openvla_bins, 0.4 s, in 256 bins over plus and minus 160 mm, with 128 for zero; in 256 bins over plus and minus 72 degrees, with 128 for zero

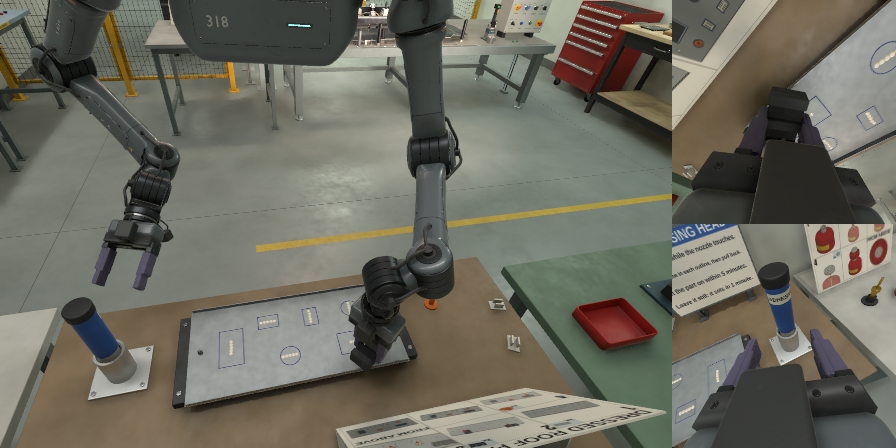R -433 115 712, -11 92 -37, -99 -10 4, 72. L 72 254 734, -5 75 66, -77 -45 46, 44. Base. Camera 758, 5 -75 -66

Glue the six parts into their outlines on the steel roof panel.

128 128 128 128 128 128 196 55 121 130 129 106 109 94 128 128 128
